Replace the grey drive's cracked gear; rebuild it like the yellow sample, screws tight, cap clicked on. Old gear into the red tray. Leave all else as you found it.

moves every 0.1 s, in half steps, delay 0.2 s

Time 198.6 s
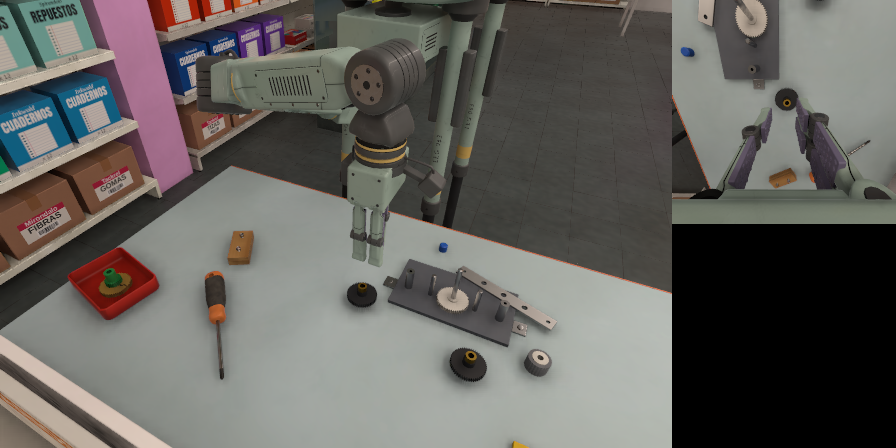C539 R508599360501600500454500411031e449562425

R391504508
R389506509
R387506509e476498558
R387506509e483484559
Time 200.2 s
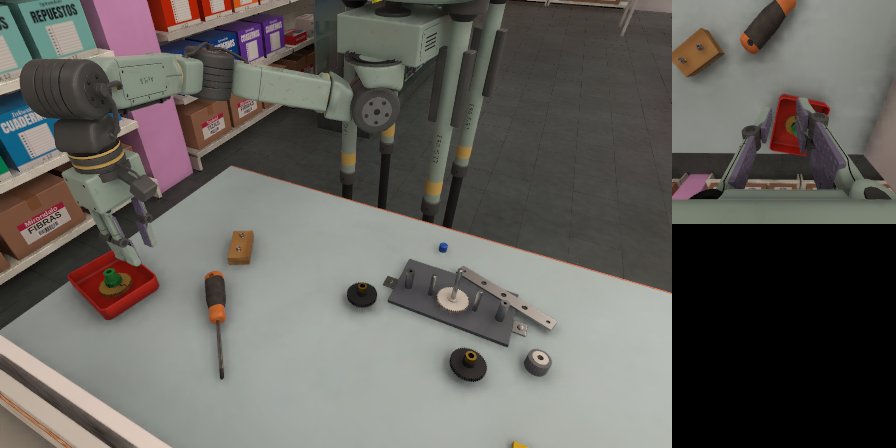C539 R415605367501600500454500411031e436567452

R451540501
R480530499
R494514499
hold
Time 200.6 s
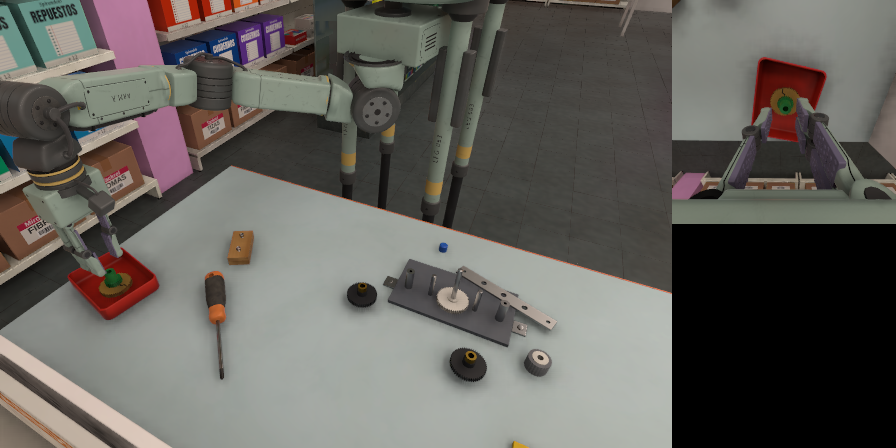C539 R403613368501600500454500411031e435571450

hold
hold
hold
R502508499
R504516500
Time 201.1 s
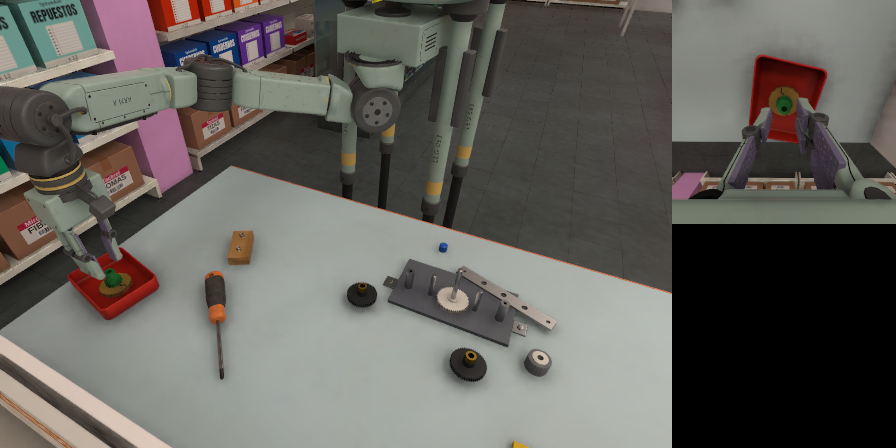C539 R403613368500600500454500411031e435571450

R503526501
R500530500
R500528500
R500520500
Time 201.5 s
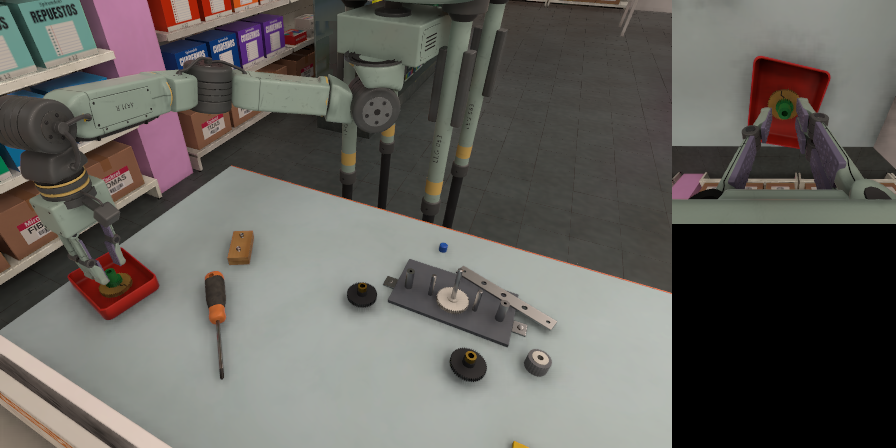C539 R403618368500600500454500411031e435573451

hold
hold
hold
R502500499500500500480
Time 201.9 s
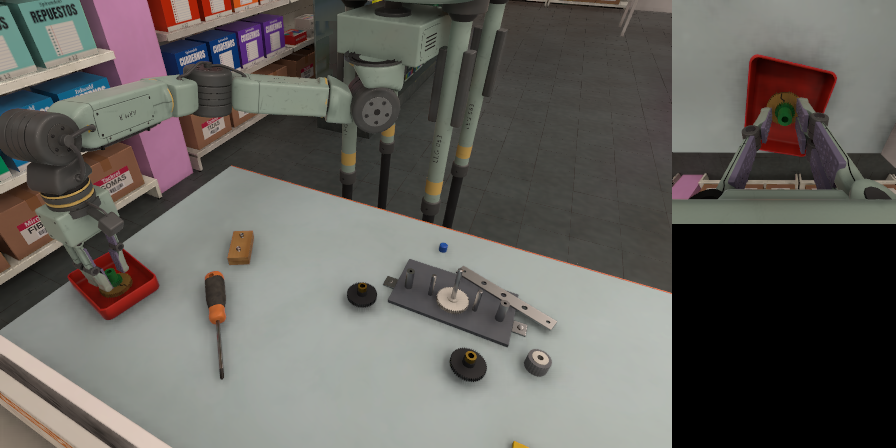C539 R403620368500600500454500411031e434575451

hold
hold
hold
hold
hold
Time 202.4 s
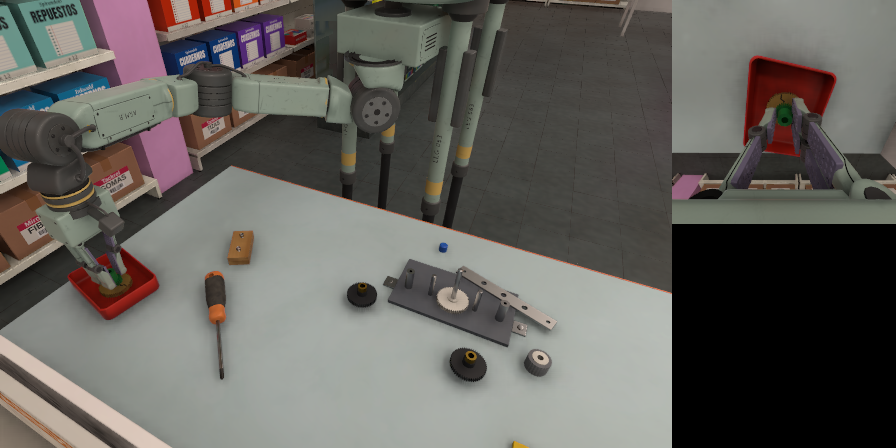C539 R404620368500600500454500411016e434575451

hold
R500500500500500500495
R500500500500500500504
hold
hold
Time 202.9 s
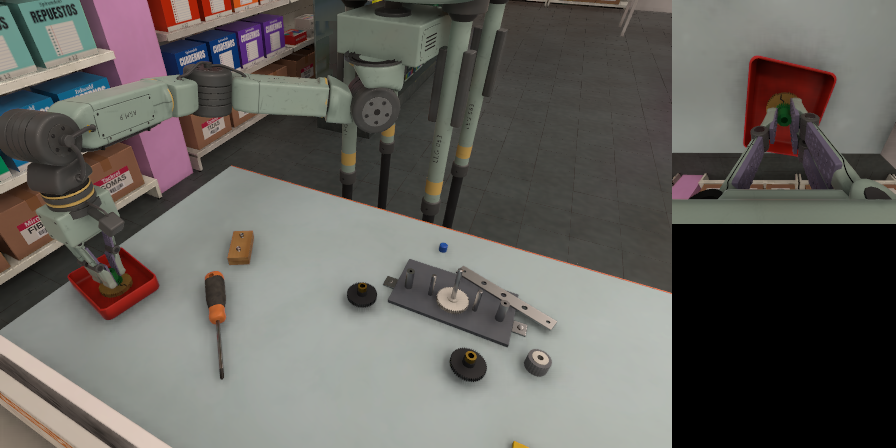C539 R404620368500600500454500411015e434575451

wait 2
R500496500
R500490500
R500486500
R500488500
hold
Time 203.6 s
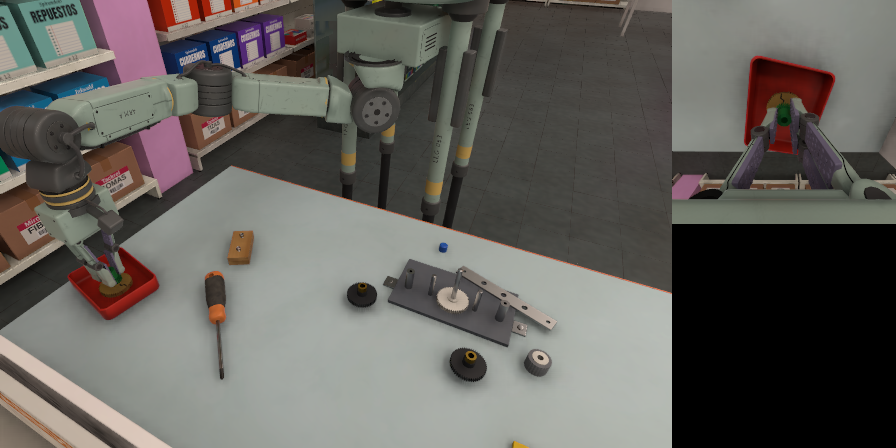C539 R404619368500600500454500411015e434574451

hold
hold
R498486501
R500470500
R513446499
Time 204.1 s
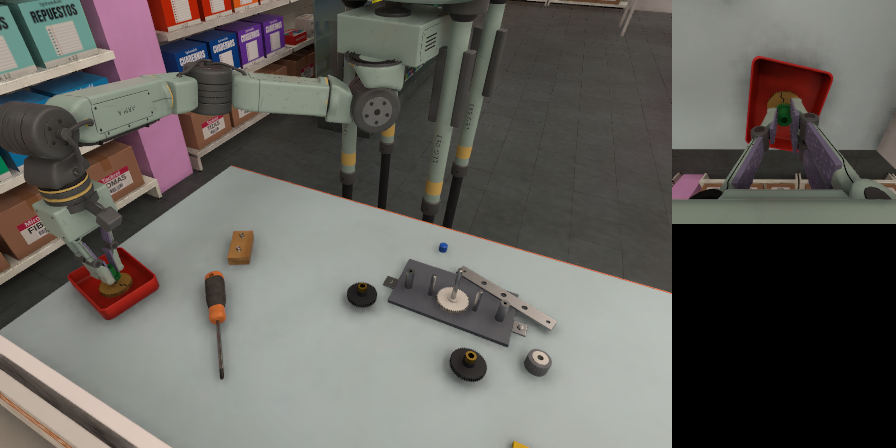C539 R404618368500600500454500411015e435573451

R531430497
R559428495
R584440493
R600464493
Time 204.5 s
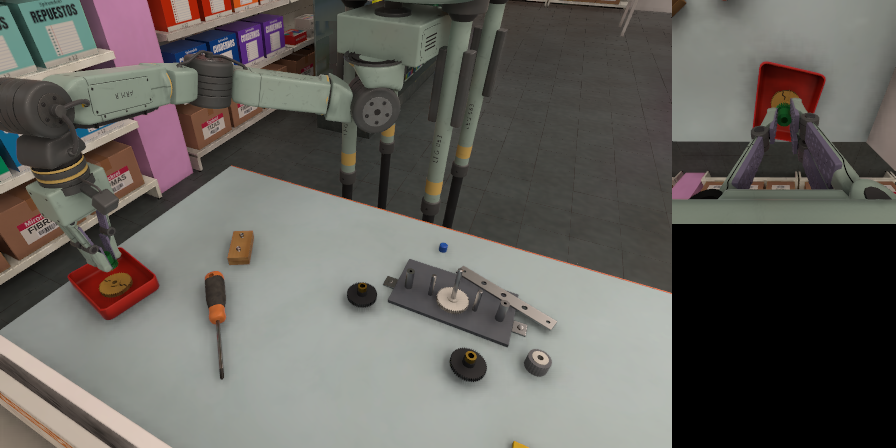C539 R408606367500600500454499411015e436566451

R609478492
R612488492
R613492491
R612496489
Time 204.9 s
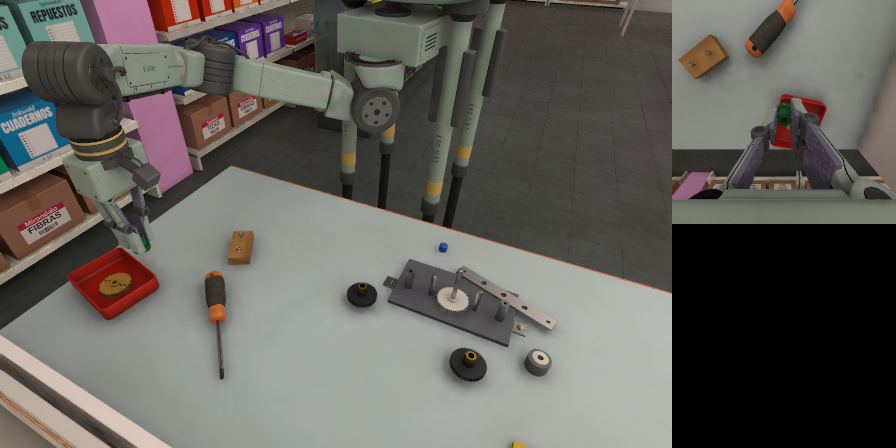C539 R428599366499600500454499411015e437562453

R612496489
R613496491
R613496491
R613496491
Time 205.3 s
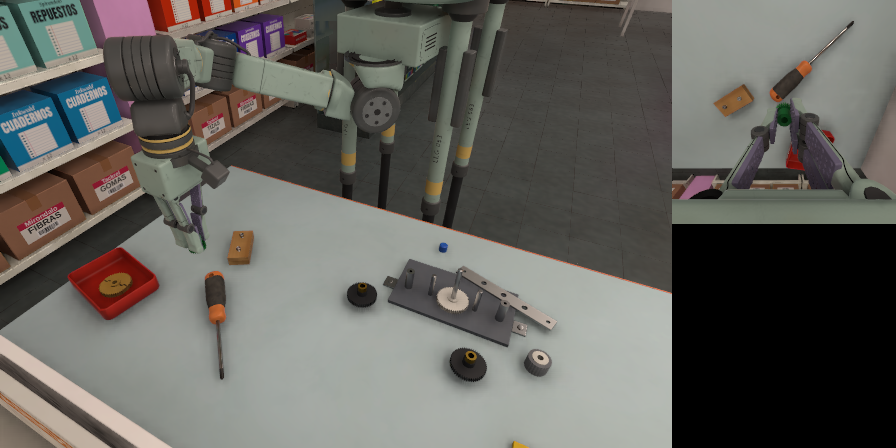C539 R451598364499600500454499411015e438560450

R611496491
R612496489
R613496491
R611496491
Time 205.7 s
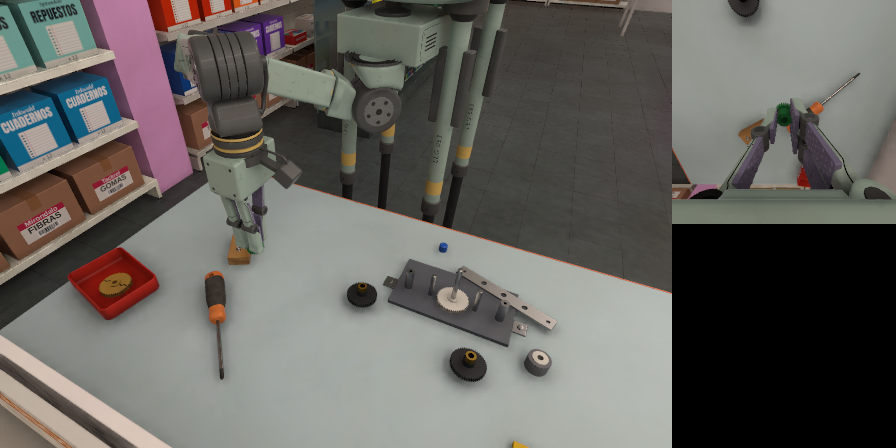C539 R474597362499600500454499411015e442557443

R611496491
R609496492
R611496491
R611496491
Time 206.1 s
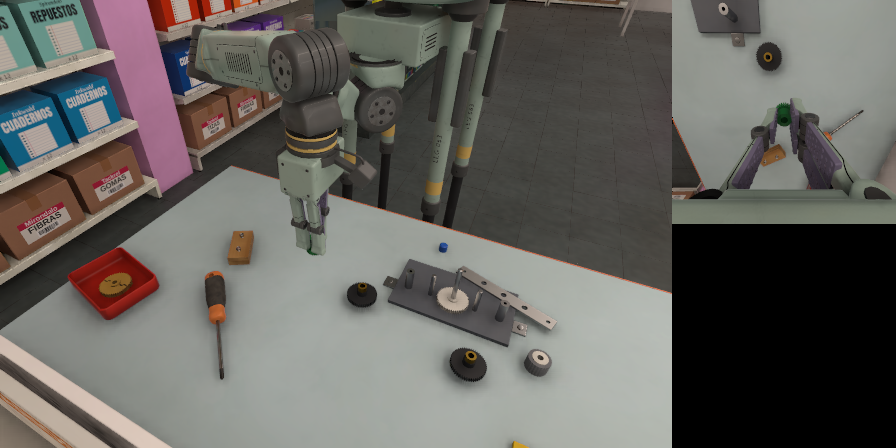C539 R498596361499600500454500411015e449553432

R609496492
R612496492e549504432
R611498491e552520426
R611506491e557516430
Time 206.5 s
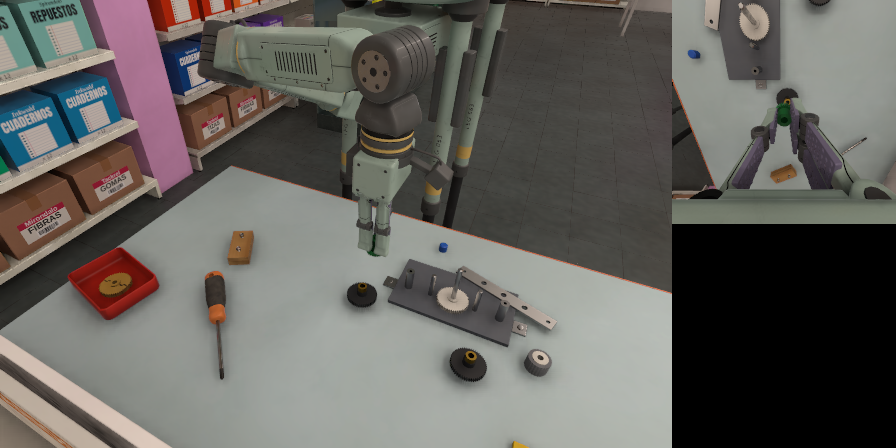C539 R520595359499600500454500411015e459550420

R603512490
R584522493
R556530495
R527528497
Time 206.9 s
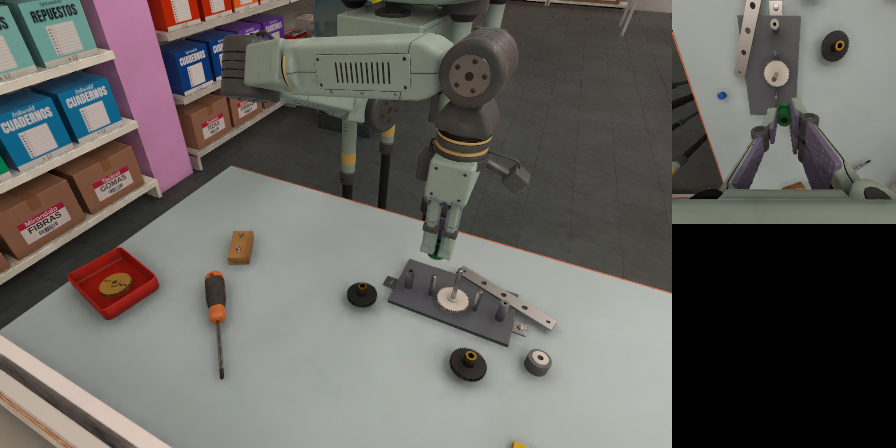C539 R543597357500600500454500411015e471552407

R507518500
R500508500
hold
hold
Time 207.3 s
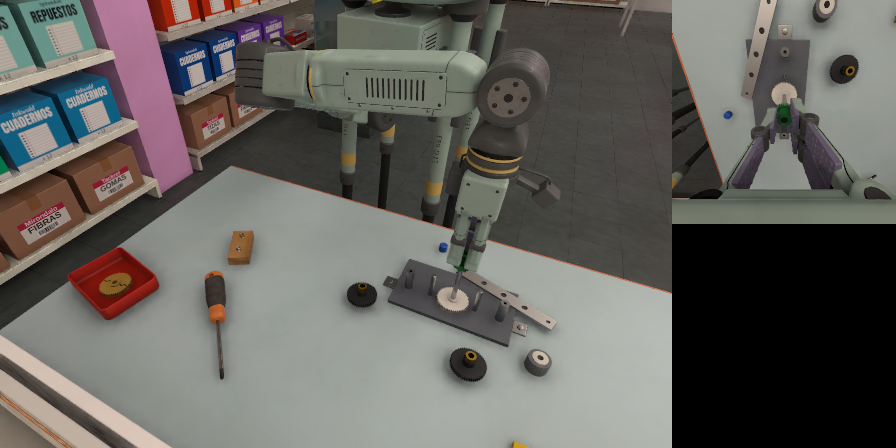C539 R548602357500600500454500411015e472553405

hold
R498502501
R500506500
R500510500
R500516500
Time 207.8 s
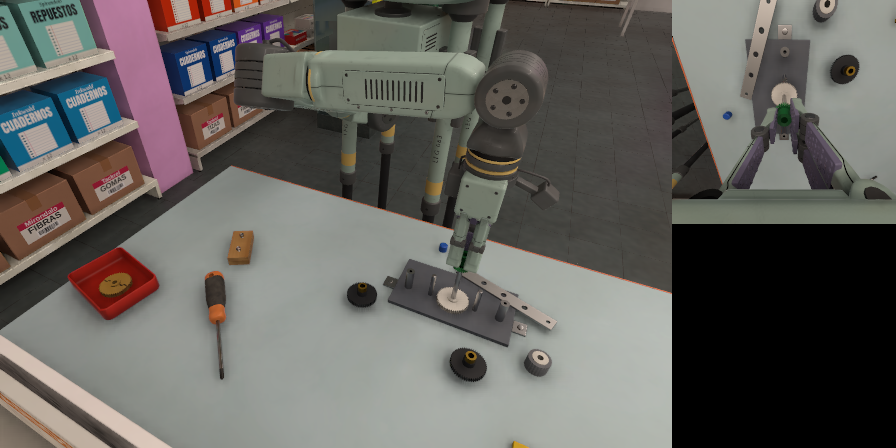C539 R548602357500600500454500411015e472554405

R499526498
R499536498
R500544500
R500548500
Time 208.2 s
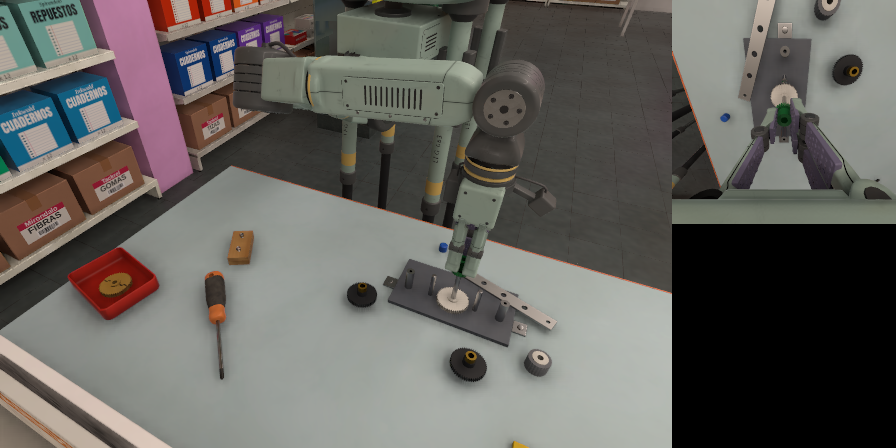C539 R548606357500600500454500411015e472556404

R498548501
R500542500
R500532500
R500522500
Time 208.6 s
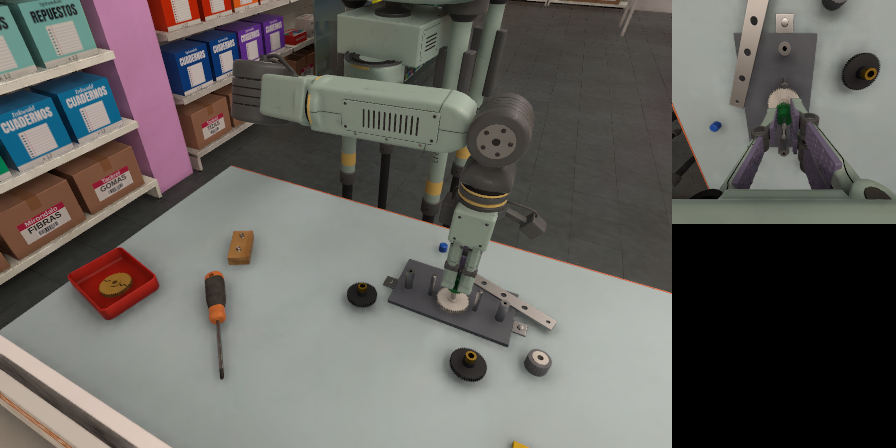C539 R548616357500600500454500411015e470560403

R500510500
hold
hold
R500502500500500500512
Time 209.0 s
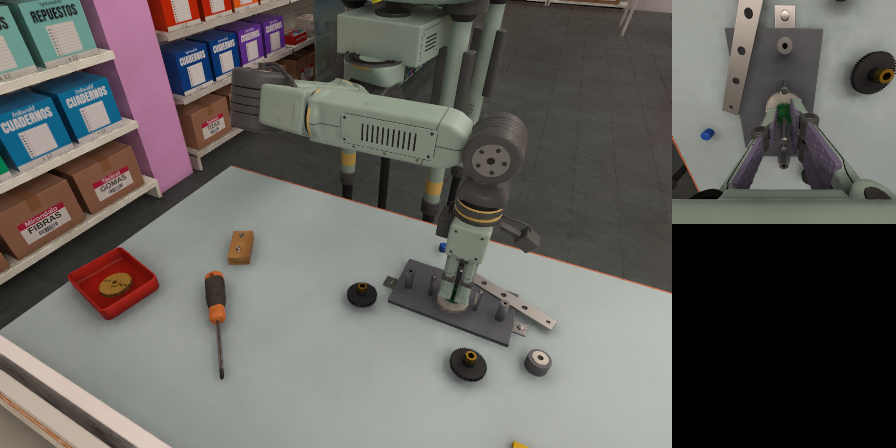C539 R548620357500600500454500411015e470561403

hold
hold
hold
hold
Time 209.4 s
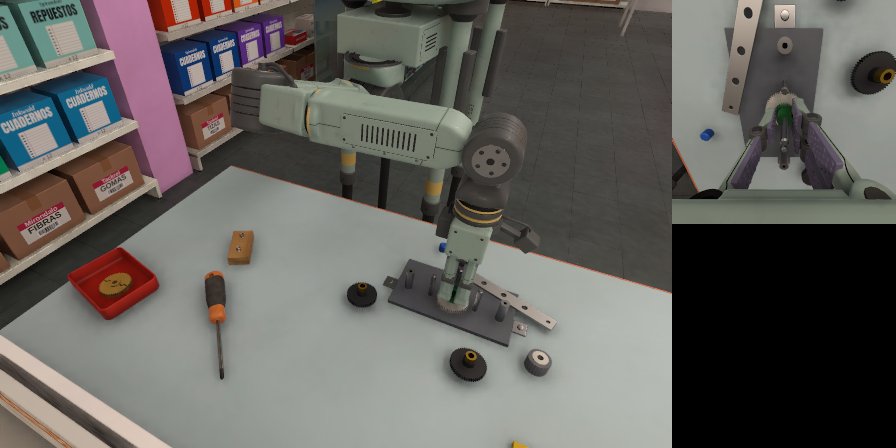C539 R548620357500600500454500411027e470561403

hold
R500492500
R500480500
R500464500
R500448500
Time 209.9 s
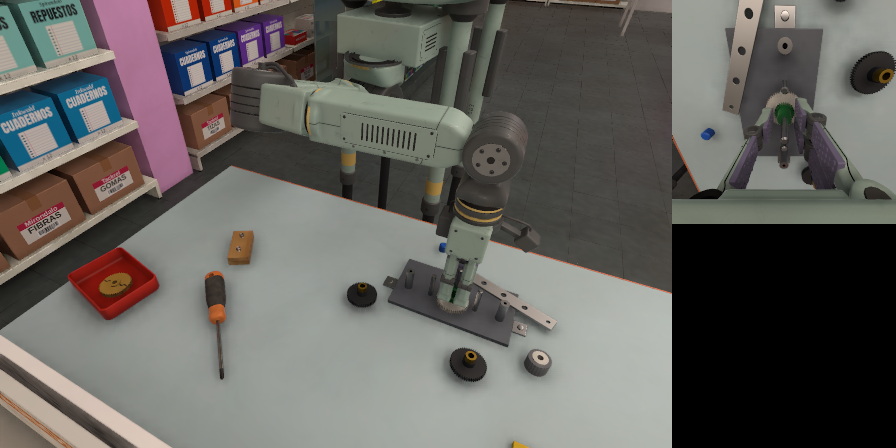C539 R548618357500600500454500411027e470560403

R500440500
R500438500
R491446501500500500503
R473454503
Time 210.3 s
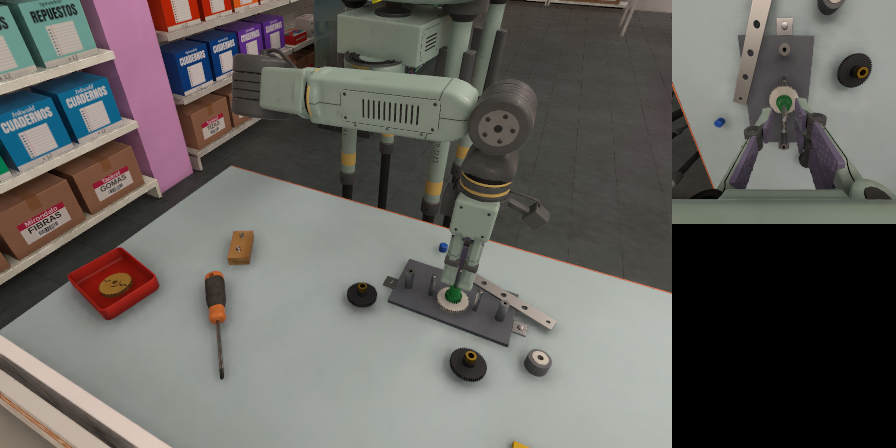C539 R548607357500600500454500411027e471555405

R444470503
R418490505
R413506506
R435510506
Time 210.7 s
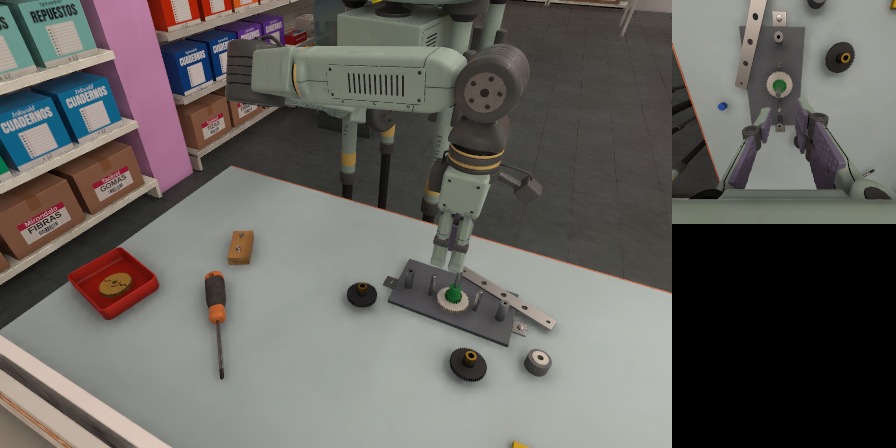C539 R538600358500600499454500411030e465553411

R450512504
R444516503
R428528503
R416544507
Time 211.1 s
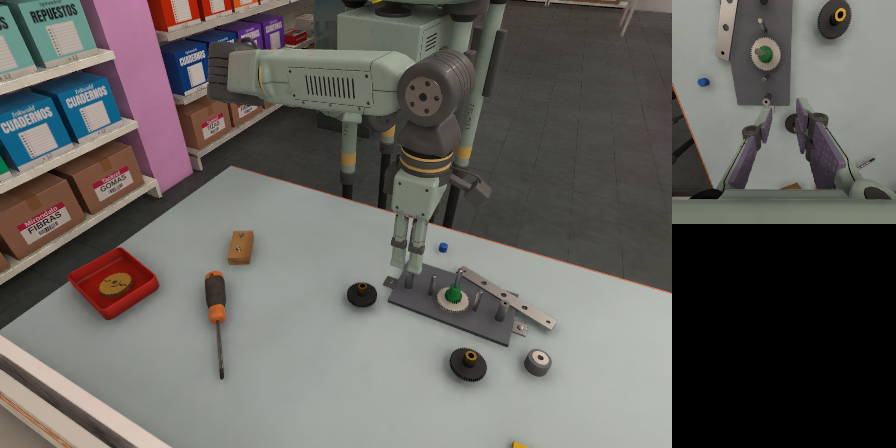C539 R525603358500600499454500411030e457556417

R428554506
R457550504
R484536501
R497516499
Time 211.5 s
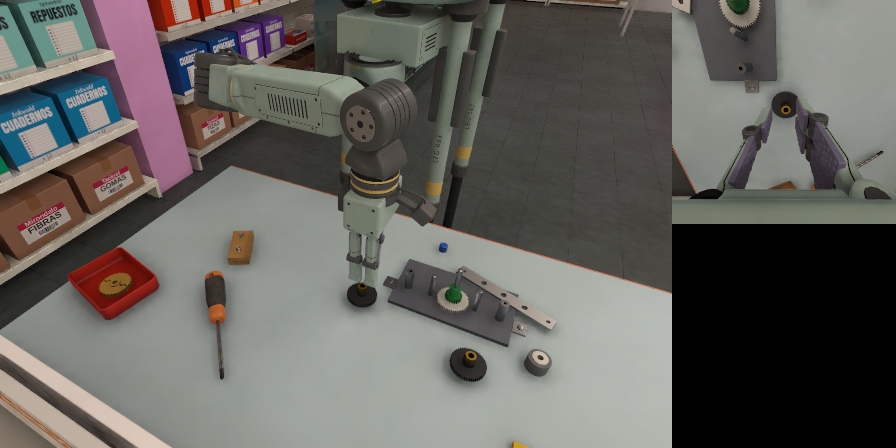C539 R511612359501600500454500411030e449563425

hold
hold
hold
R501506502
R502514503
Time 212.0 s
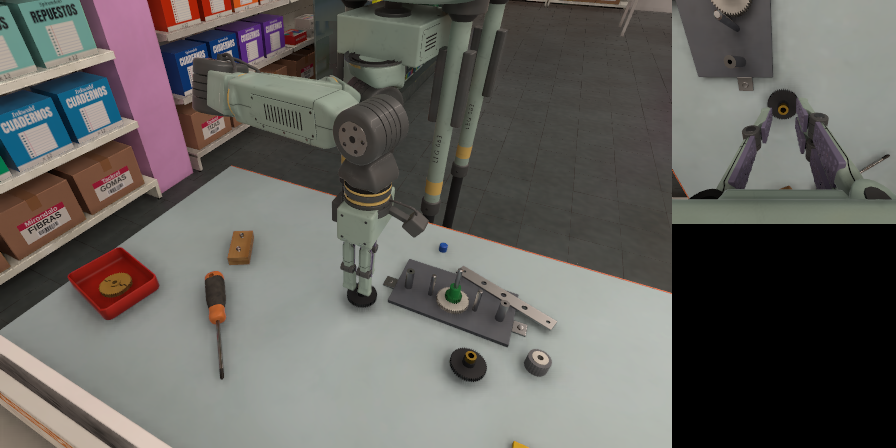C539 R510614359500600500454500411030e448564425

R499526503
R500530500
R500528500
R500518500
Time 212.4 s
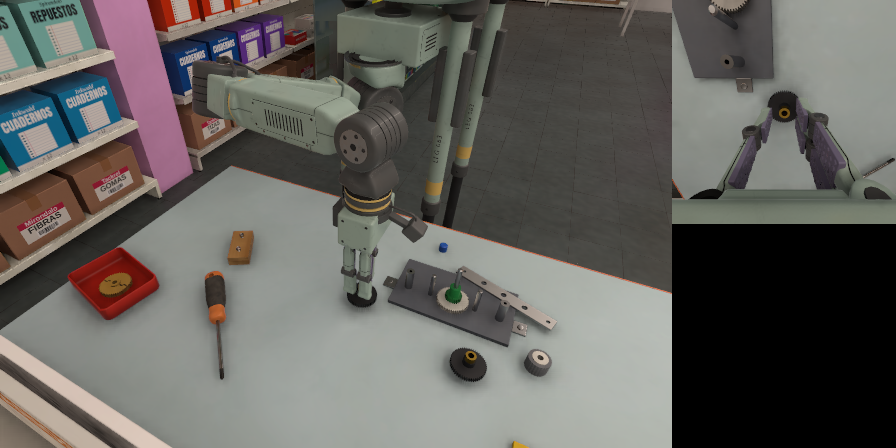C539 R510619360500600500454500411030e448566425

R500510500
R500504500
hold
R500500500500500500481
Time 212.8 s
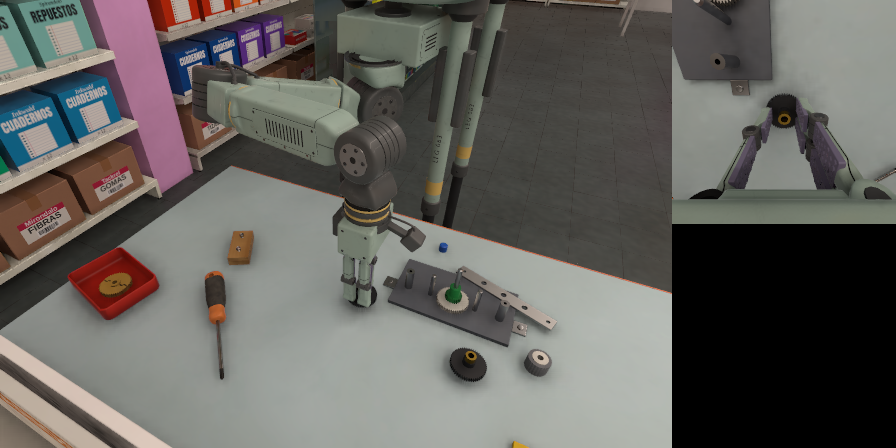C539 R510622360500600500454500411030e448567425

hold
hold
hold
hold
hold
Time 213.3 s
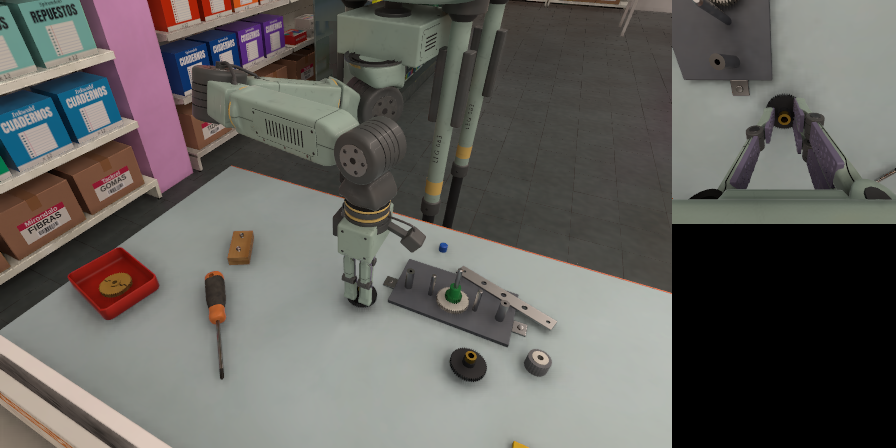C539 R510622360500600500454500411016e448567425

hold
R500500500500500500495
R500500500500500500504
hold
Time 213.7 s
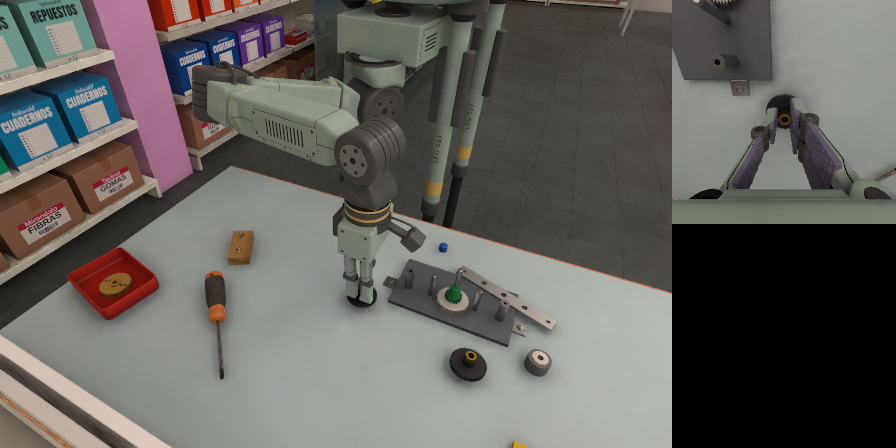C539 R510622360500600500454500411015e448567425

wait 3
R500492500
R500482500
R503466501
R506456501
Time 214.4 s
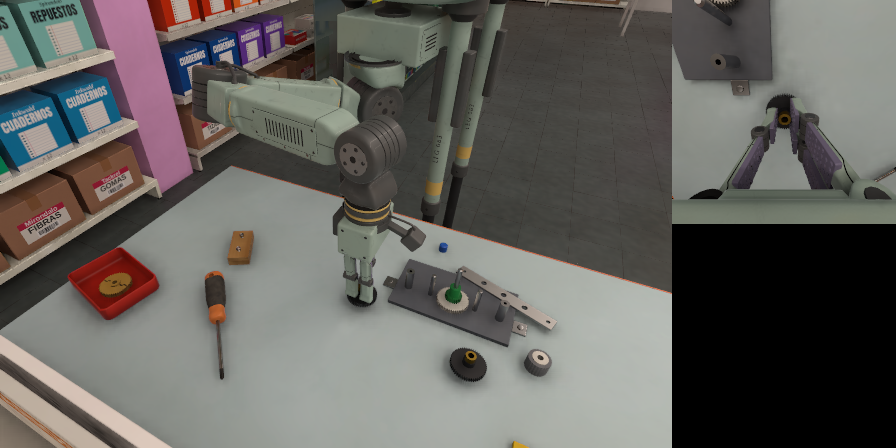C539 R510620360500600500454500411015e448566425

R513450501
R520452501
R530456502
R537462502
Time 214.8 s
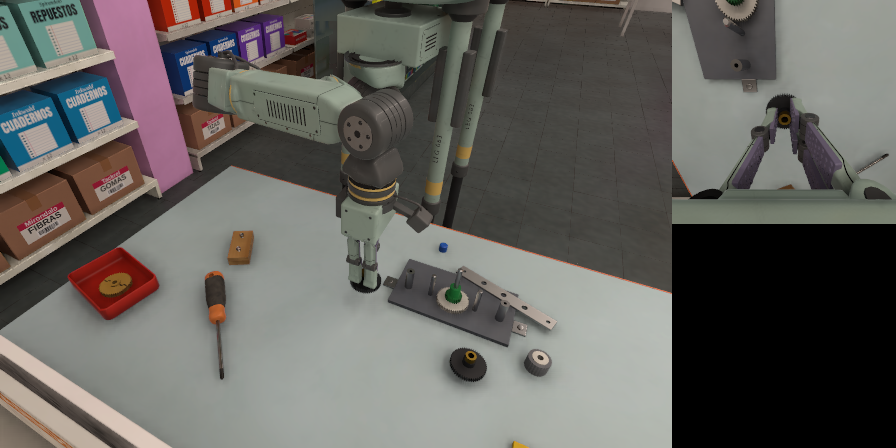C539 R513610360500600500454500411015e450561424

R544470502
R546478501
R539486501
R529490500
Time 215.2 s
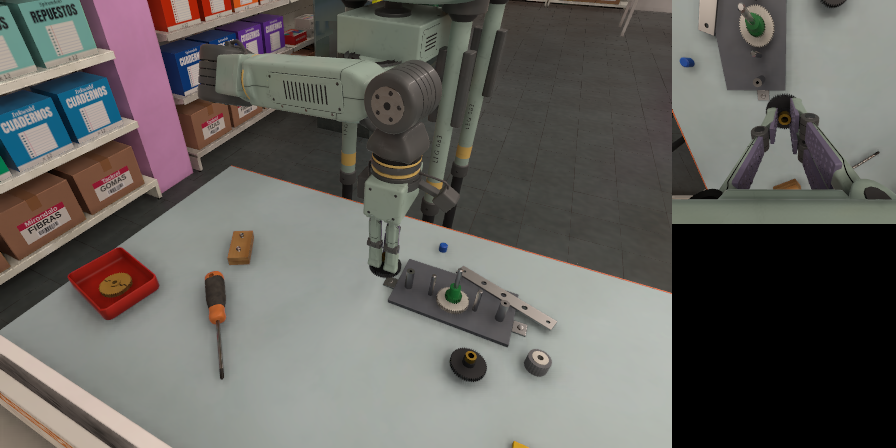C539 R521604360500600500454500411015e455557420

R522494500
R522496500
R533496503
R545496504
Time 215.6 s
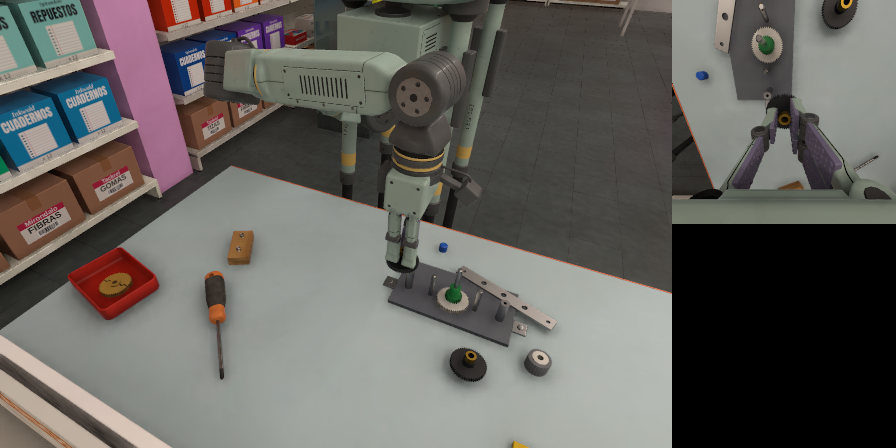C539 R527602361500600500454500411015e458555417

R552500502
R550506501
R539514501
R523520502
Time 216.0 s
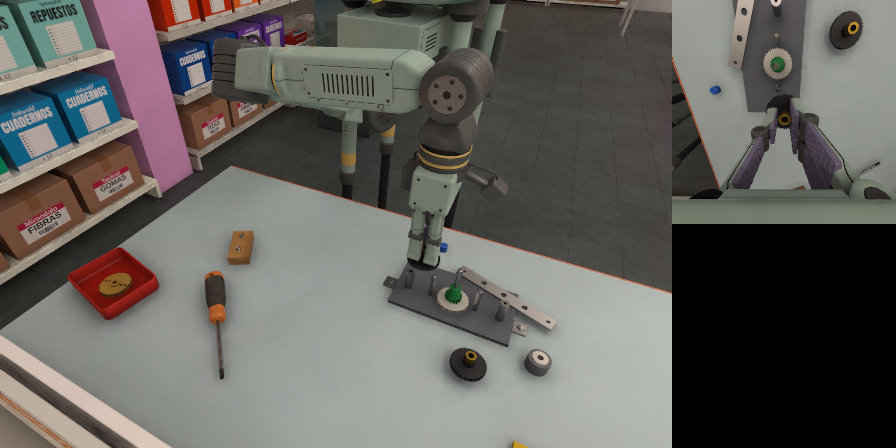C539 R536602361500600500454500411015e463554412

R510522501
R503518501
hold
hold
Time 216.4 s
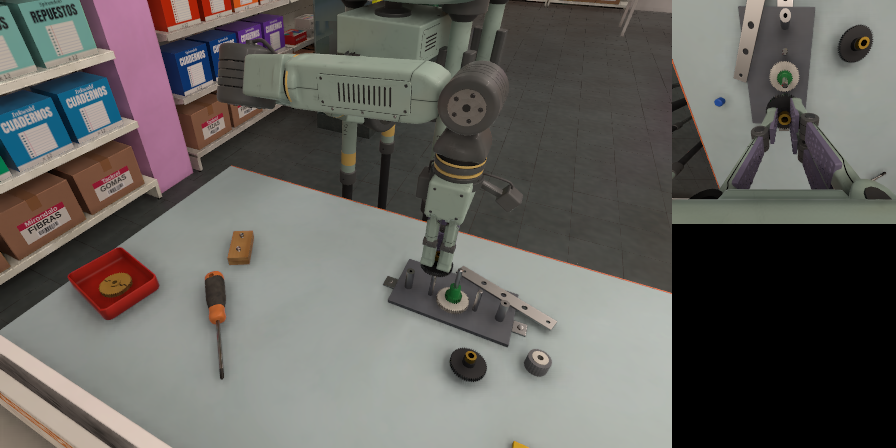C539 R540607361500600500454500411015e464555411

hold
R499502498
R499504498
R500510500
R500514500
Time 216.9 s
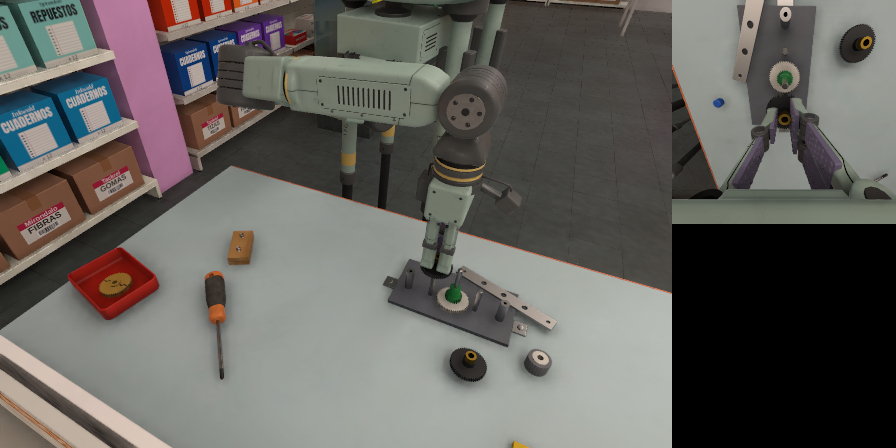C539 R539607361500600500454500411015e464555411

R500520500
R500524500
R500526500
R500524500
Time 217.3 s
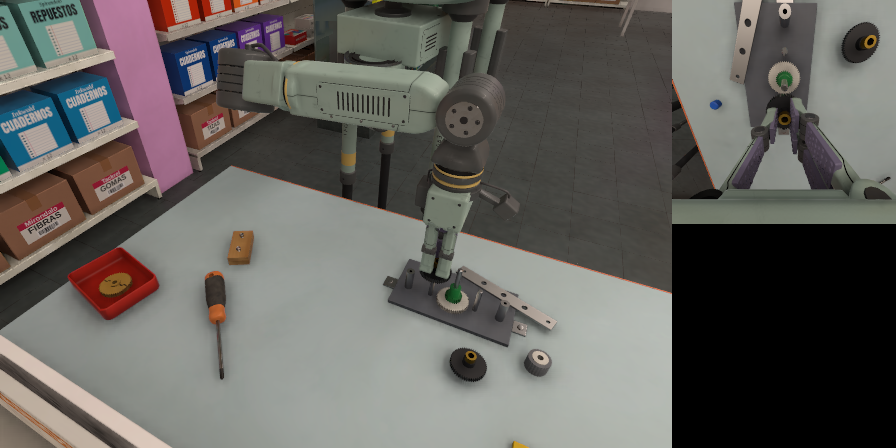C539 R540610361500600500454500411015e464557410

R500520500
R500518500
R500518500
R500516500
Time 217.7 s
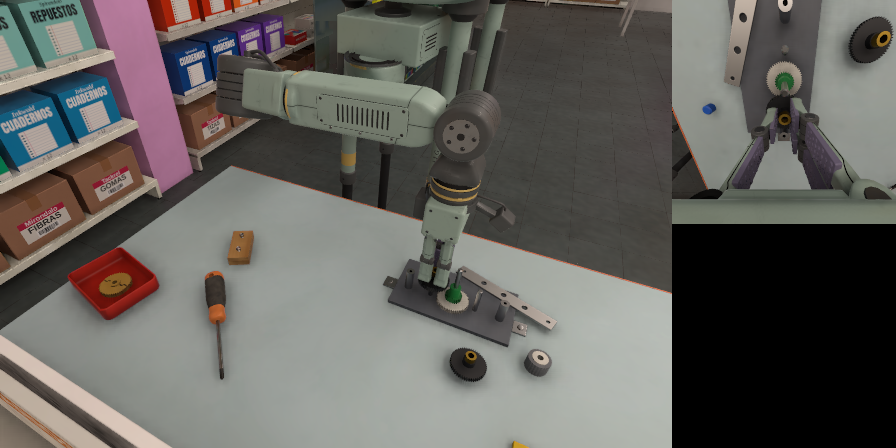C539 R540615361500600500454500411015e463559410

R500514500
R500512500
R500510500
R500508500
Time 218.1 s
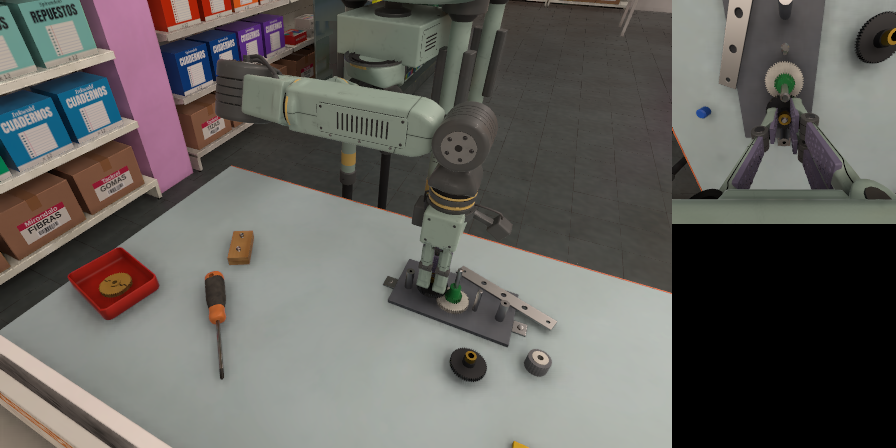C539 R540618361500600500454500411015e463560409

hold
hold
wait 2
R500500500500500500511
hold
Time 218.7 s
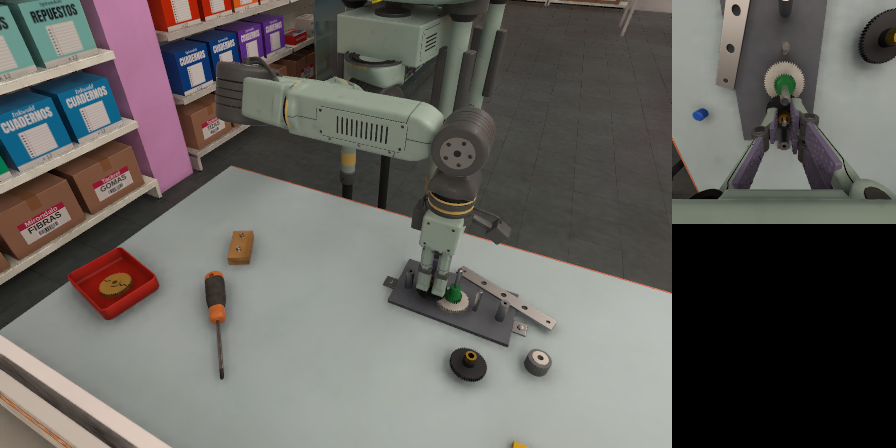C539 R540620361500600500454500411015e463561409

hold
hold
hold
hold
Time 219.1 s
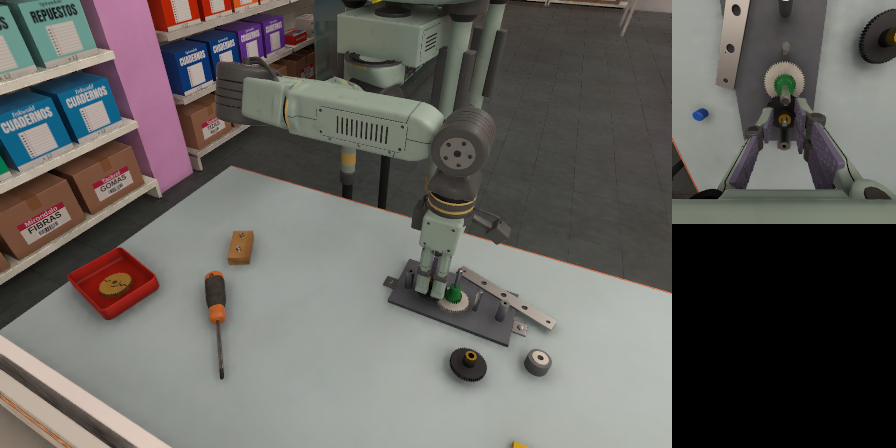C539 R540620361500600500454500411026e463561409

R500496500
R500486500
R500470500
R500454500
R502442492500500500504
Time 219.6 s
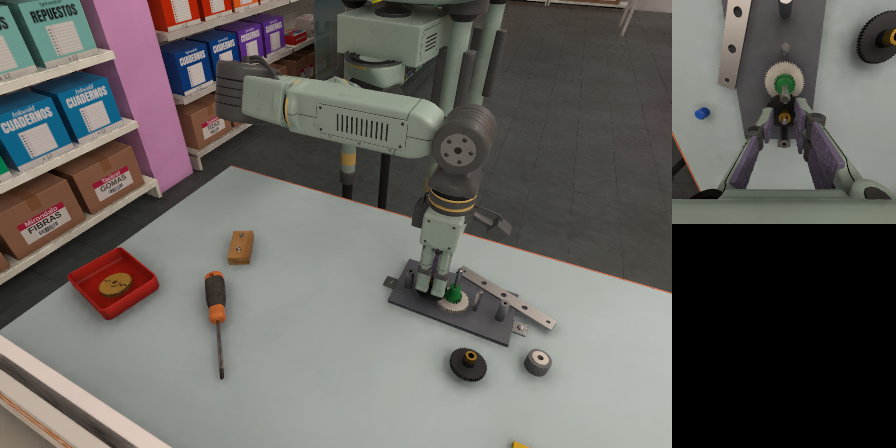C539 R540617361500600500454500411026e463559410

R503432479
R508440454
R514460429
R514482422
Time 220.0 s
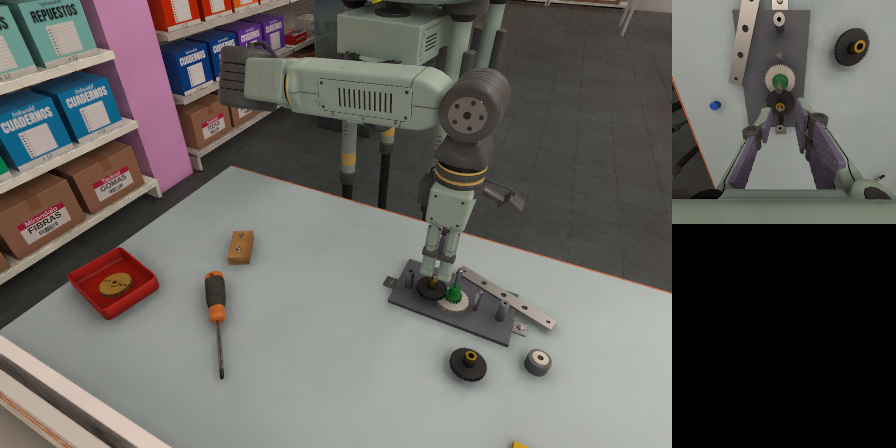C539 R540604357500600500454500411030e467554409

R512496437
R510504449
R509512444
R512526430
